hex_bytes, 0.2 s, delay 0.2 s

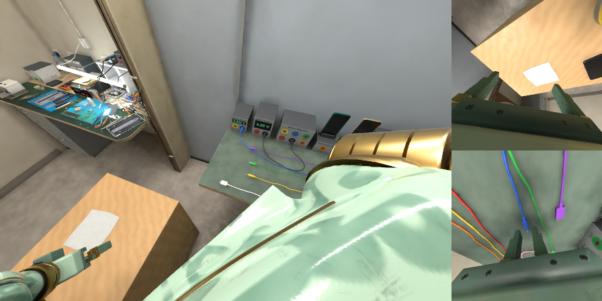R 611 621 305, 37 92 -13, 33 0 94, 22. L -398 515 30, -19 91 36, -88 1 -48, 110. Base. Head -40 51. Camera 659, 0 78 63, 100 0 0

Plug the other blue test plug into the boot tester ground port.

81C7FB84F800800800CDC800800800800800800000800800800800800
